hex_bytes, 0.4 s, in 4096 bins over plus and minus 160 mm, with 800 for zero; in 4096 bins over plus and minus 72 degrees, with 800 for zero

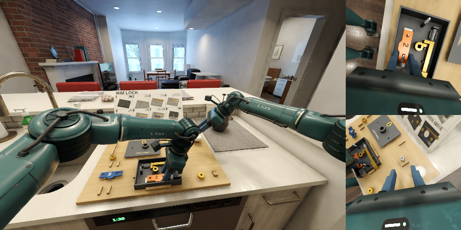R 127 312 518, -63 76 17, 27 1 96, 39. L -30 400 334, -37 93 -4, -13 -1 99, 28. Base. Camera 1359, 0 41 91, 100 0 0

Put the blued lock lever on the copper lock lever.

800800800800800800A468F580C68C7DB806845BF0800800800
